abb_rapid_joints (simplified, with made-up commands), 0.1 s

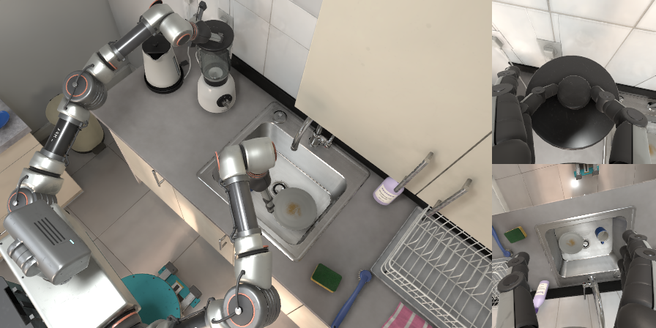R joints 130 25 -101 87 126 -98 -29, 579 -150 393, 0 0 -100, 0 100 0, 126, tips 0 -75 145, 23 74 147, 0 74 147, -23 74 147. L joints 112 28 -97 33 -99 61 -69, 876 393 407, 74 19 -64, 25 -97 0, 43, tips 0 32 144, 23 -80 145, 0 -29 146, -23 -79 144. Torso joints 732. Base. Camera 251 -422 1441, 32 30 -90, 74 -67 4
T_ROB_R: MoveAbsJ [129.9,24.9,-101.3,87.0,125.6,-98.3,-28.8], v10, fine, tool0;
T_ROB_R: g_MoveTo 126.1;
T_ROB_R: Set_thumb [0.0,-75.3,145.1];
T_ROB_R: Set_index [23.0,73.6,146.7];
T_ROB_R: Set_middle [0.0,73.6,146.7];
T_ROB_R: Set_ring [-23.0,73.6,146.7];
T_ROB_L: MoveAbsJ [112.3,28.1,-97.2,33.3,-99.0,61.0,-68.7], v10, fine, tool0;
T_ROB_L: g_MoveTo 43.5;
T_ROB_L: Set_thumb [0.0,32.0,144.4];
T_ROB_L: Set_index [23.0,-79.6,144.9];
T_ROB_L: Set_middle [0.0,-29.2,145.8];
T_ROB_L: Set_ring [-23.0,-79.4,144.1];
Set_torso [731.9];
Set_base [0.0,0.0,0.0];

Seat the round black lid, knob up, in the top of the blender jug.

T_ROB_R: MoveAbsJ [129.9,24.9,-101.3,87.1,125.6,-98.3,-28.8], v10, fine, tool0;
T_ROB_L: MoveAbsJ [111.7,28.8,-97.5,34.8,-99.5,60.3,-67.4], v60, fine, tool0;
T_ROB_L: g_MoveTo 28.6;
T_ROB_L: Set_thumb [0.0,4.8,134.7];
T_ROB_L: Set_middle [0.0,9.7,129.0];
T_ROB_L: Set_ring [-23.0,-77.8,144.8];
